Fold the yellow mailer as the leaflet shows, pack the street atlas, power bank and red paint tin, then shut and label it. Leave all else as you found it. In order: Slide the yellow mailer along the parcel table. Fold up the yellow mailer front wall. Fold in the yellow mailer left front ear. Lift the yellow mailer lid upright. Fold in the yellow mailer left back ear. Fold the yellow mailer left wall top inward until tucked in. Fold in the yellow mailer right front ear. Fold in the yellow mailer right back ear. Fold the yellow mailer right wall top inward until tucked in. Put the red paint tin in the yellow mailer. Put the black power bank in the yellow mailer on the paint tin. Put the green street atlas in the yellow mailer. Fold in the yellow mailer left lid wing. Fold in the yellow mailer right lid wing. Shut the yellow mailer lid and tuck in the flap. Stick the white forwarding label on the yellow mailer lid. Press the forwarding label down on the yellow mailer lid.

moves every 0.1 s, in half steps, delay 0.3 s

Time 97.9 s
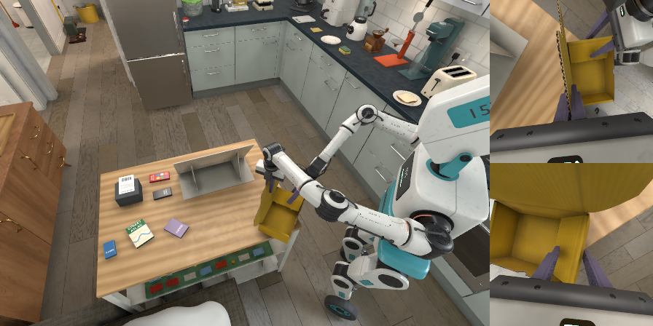C550 R568784420467594494537519591055e637676462 L537747408506600498590494457002e576677348

R502512512513504495500
R503508514507502496500
R502506512
hold
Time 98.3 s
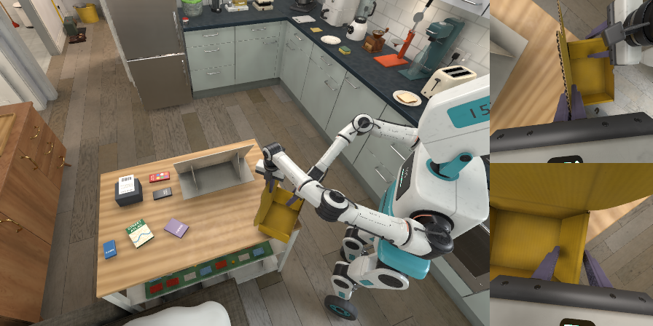C550 R568787421474596509542502591055e634682456 L537747408506600498590494457002e576676348

hold
hold
R499502503500500500460
R500502504500500500460
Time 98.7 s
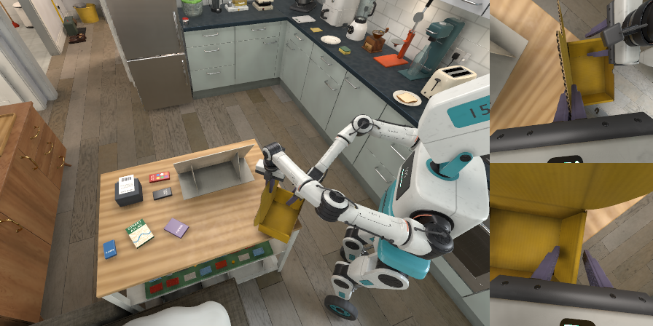C550 R569787422475596511542500591056e634682455 L537747408506600498590494457002e576676348

R499502507500500500460
R500502509502500499460
R502502508502500499469
R502502508
R500504509
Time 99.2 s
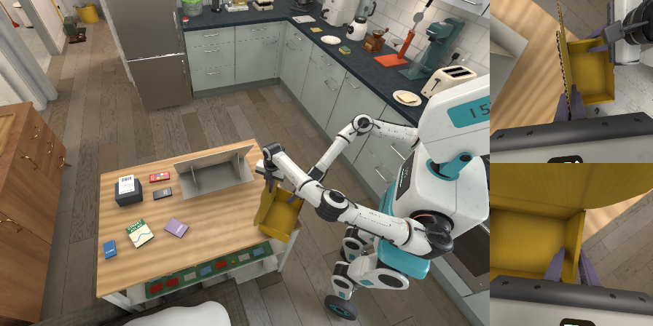C550 R569787423475596511542501591026e634682456 L537747408506600499590494457002e576676348

R501504506
hold
R499506503
hold
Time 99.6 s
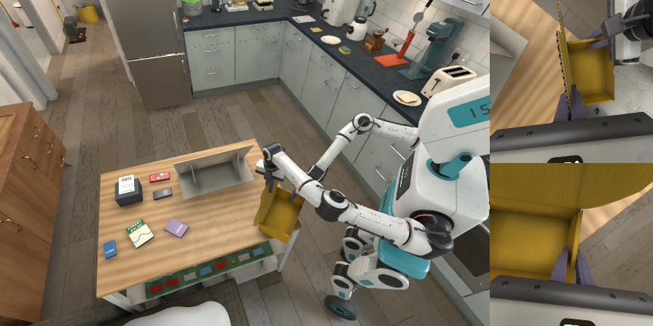C550 R570787424474596510543502590015e635682457 L537747408506600499590494457002e576676348

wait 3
R497508499
R496514500
R496520500
R496528500
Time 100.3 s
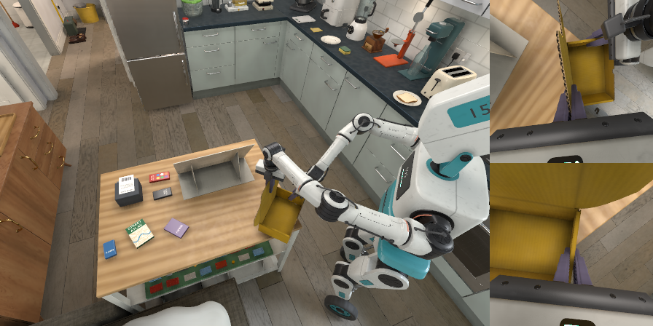C550 R570787425475596512543500590009e635681457 L537747408506600499590494457002e576676348

R496534500
R494540501
R494544501e501536502 Le499512503
hold
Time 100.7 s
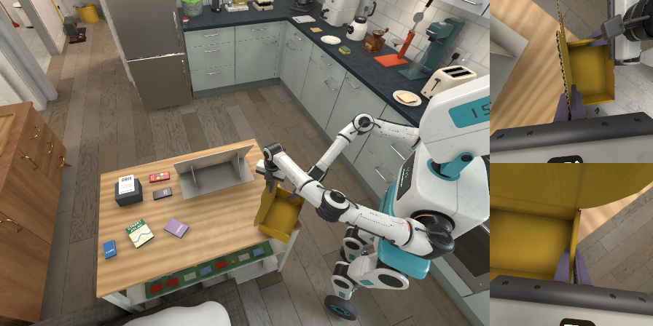C550 R570787425475596513543500590009e635682457 L537747408505600499590495457002e576676348

hold
R497532499
hold
R497530499496500497517
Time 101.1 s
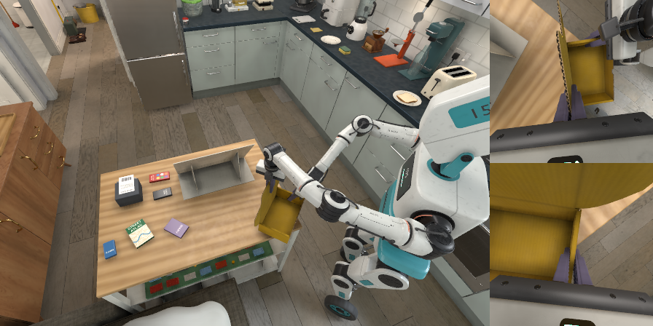C550 R570789425474596513543500590009e635684457 L537747408506600499590494457002e576677348

R499518498
R499504498
R499500498
hold
hold
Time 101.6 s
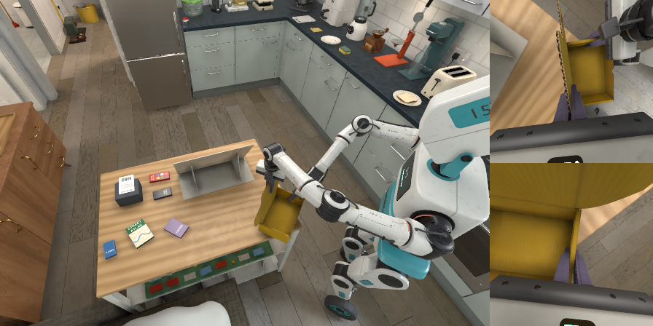C550 R570789425474596513543500590009e635684457 L537747408506600499590494457002e576677348

hold
hold
R498498501
R498464501499500498500
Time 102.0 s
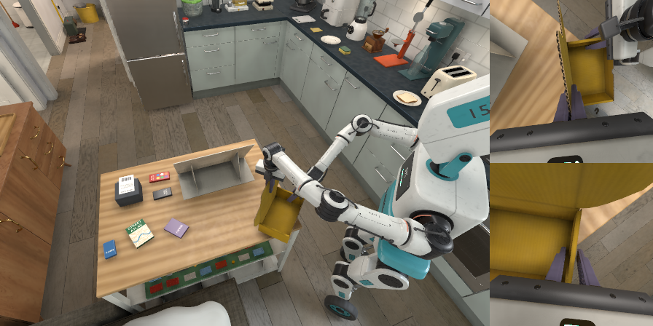C550 R570789425475596512543500590026e635684458 L537747408506600498590494457002e576677348

R498426501499500494500
R501424506503502489500
R506444511508502486500
R504470512511502487500
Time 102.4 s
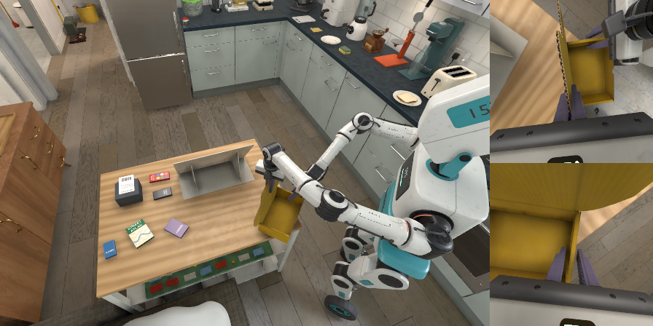C550 R570780425476596511543500590026e636679459 L537747408506600498590494457002e576677348

R501490511510504490500
R501500506508504493500
R500504504506502494500
R500512504511502494500
